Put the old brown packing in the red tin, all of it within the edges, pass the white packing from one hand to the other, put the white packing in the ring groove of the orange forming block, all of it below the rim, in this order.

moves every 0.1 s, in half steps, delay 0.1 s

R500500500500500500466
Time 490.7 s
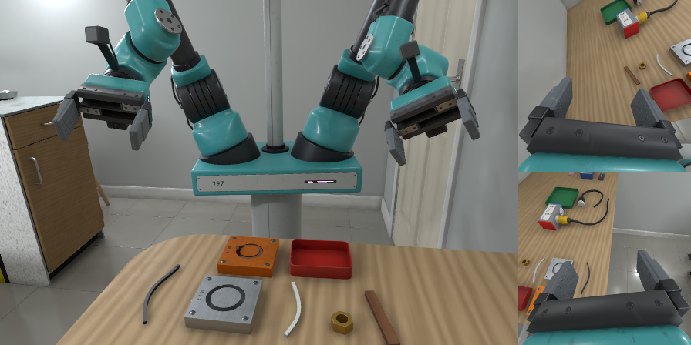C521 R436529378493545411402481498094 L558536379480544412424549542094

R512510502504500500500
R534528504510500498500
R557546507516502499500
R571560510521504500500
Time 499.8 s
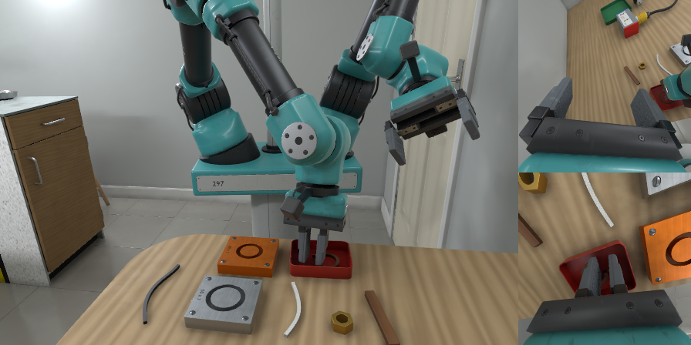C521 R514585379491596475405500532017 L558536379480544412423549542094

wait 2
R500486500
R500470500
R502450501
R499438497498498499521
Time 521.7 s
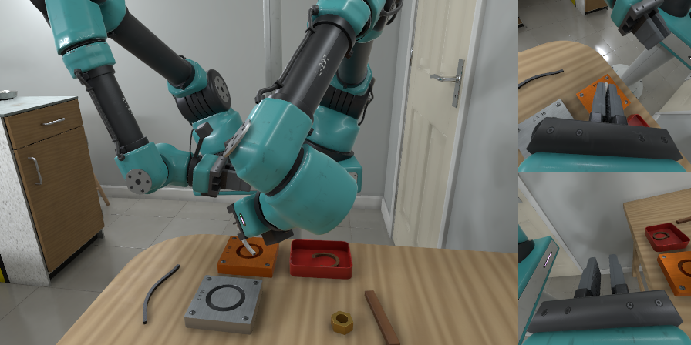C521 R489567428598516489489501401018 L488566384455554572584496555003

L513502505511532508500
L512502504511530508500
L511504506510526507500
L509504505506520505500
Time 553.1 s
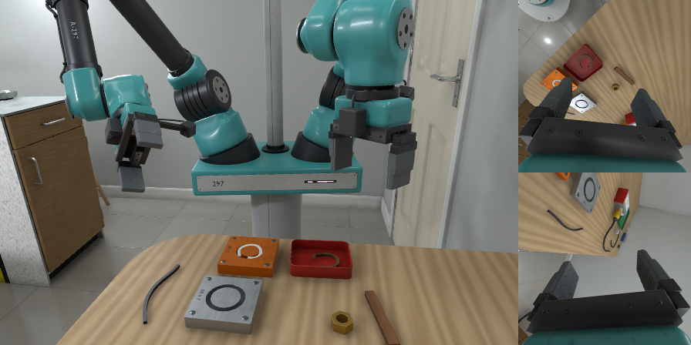C521 R445546390531545416549417473094 L535546376501600497554497416094

done
